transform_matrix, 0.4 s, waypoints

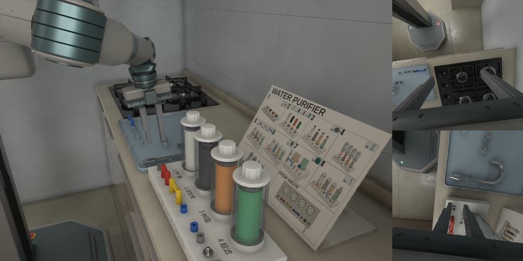R 439 -354 139, 10 -1 -100, 100 0 10, 30. L 381 414 452, 0 0 -100, 0 100 0, 128. Base. Camera 239 -1180 532, 34 85 -40, 93 -38 -1
right matrix: 0.004 0.995 0.099 0.439 1.000 -0.004 -0.008 -0.354 -0.008 0.099 -0.995 0.139; gripper: 0.030
left matrix: -1.000 -0.001 -0.001 0.381 -0.001 1.000 0.001 0.414 0.001 0.001 -1.000 0.452; gripper: 0.128
base: 0.000 0.000 0.000

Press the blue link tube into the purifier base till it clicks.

right matrix: 0.004 0.995 0.097 0.440 1.000 -0.003 -0.002 -0.186 -0.002 0.097 -0.995 0.133
left matrix: -1.000 -0.002 0.000 0.381 -0.002 1.000 0.001 0.415 0.000 0.001 -1.000 0.452
